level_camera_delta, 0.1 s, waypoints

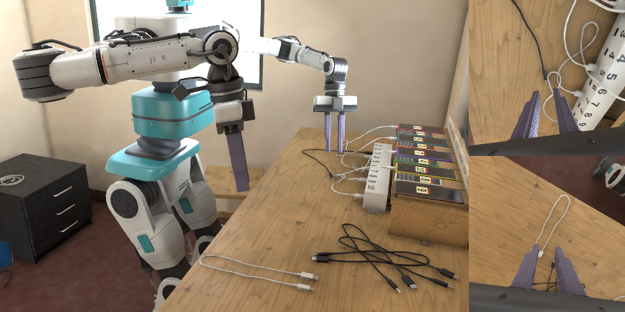R 16 345 726, 17 98 -7, 3 6 100, 30. L 317 460 1210, -1 94 -34, 100 0 -2, 25. Base. Camera 557, 0 37 93, 100 0 0

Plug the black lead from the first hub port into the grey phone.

R500500500 L499529499500500500500 B500500500
